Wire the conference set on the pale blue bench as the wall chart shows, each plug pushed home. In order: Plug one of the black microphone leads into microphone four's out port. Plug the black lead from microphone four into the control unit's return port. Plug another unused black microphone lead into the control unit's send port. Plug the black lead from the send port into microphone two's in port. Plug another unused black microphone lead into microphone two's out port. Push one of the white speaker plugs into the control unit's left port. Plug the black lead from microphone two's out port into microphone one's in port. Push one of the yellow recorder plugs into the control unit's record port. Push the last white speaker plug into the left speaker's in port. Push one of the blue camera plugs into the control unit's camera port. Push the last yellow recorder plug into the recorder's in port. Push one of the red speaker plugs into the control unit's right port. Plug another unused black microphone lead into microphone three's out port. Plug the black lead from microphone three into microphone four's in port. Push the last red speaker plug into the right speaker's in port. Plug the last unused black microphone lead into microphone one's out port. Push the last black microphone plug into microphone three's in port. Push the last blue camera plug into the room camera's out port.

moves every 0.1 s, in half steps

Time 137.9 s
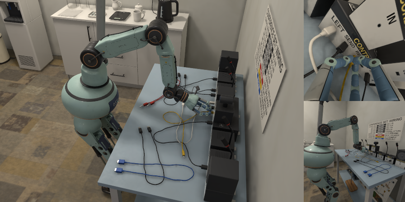C539 R583743533589539476494457410002t500489645i502501641m490509646e507634551

R496502501t500505497i495497497m507495496
Rt500499500i501500500m499500500
Rt500497500i502502500m497501500
Rt500496500i504503500m496502500
Rt500492500i512507502m493502500
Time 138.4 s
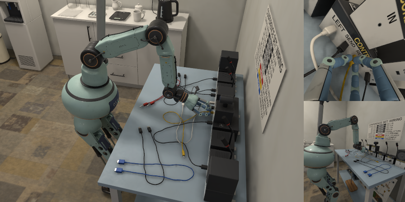C539 R583744533589539476494457410009t500485645i505503642m487511646e507634551

Rt500491501i512507504
R500500500t500495501i510506504m496500501
Rt500496501i508504503m496500501
R494498502t500497501i505503502
R488494504t500493501i506503501m496502500
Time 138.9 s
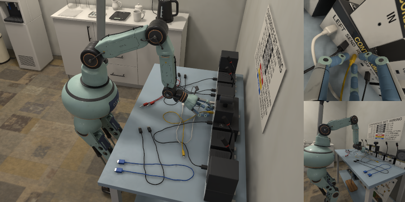C539 R582743533589539476494457410029t500477647i519511646m480511647e507634551

R479488505
R473482507500498500500t500495500i505503500m495503500
R467480509501492502500t500496500i506503500m495503500
R463478507501486502500i505503500
R466482504500474503500
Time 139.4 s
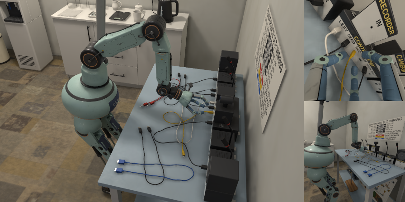C539 R573738535590540483502457410045t500469647i526515647m474515647e504628550

R470484502501462504500
R471490501501458504500
R474492501501458504500
R477494502499458506500
R478494501499456506500
